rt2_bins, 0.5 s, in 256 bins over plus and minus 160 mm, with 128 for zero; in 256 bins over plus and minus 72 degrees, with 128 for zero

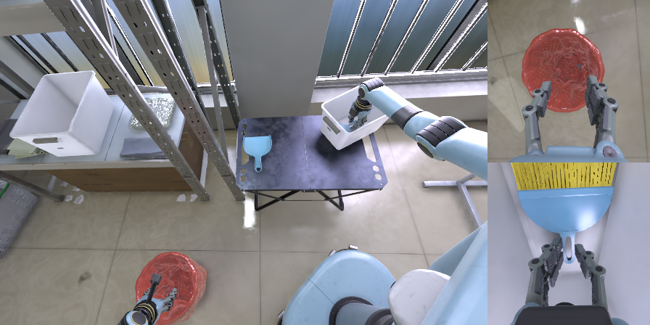R 493 -621 405, 2 -11 -99, 96 -28 5, 19. L 542 408 410, 30 -18 -94, -84 -51 -17, 55. Camera 310 131 1287, 40 -26 -88, -69 -72 -9

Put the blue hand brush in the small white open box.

0 128 128 125 128 128 128 143 128 128 128 128 128 128 119
